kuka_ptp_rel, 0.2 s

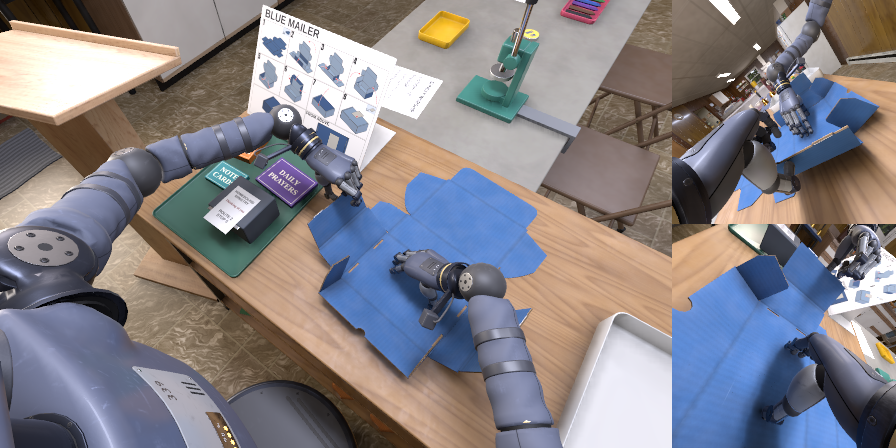R joints 53 22 -70 77 82 -57 -45, 530 -1 16, 1 2 -100, 7 100 2, 96, tips 16 -7 123, 21 106 124, 4 106 125, -13 107 121, -28 104 102. L joints 43 50 -47 77 126 -68 -83, 535 212 113, 5 -46 -88, -9 88 -47, 26, tips 18 -18 107, 16 -75 107, 6 -43 74, -10 -40 66, -22 -39 60. Torso joints 719. Base. Camera 213 -135 794, 34 41 -85, 73 -68 -4

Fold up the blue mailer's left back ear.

R: PTP_REL {A1 0.01, A2 0.03, A3 -0.01, A4 0.10, A5 -0.04, A6 0.00, A7 0.08}
R: GRIP(95.5)
L: PTP_REL {A1 4.78, A2 -3.86, A3 -1.25, A4 -8.81, A5 -4.09, A6 -0.86, A7 1.09}
L: GRIP(26.1)
L: SET_thumb({thumb_x -2.0, thumb_y -1.0, thumb_z -0.1})
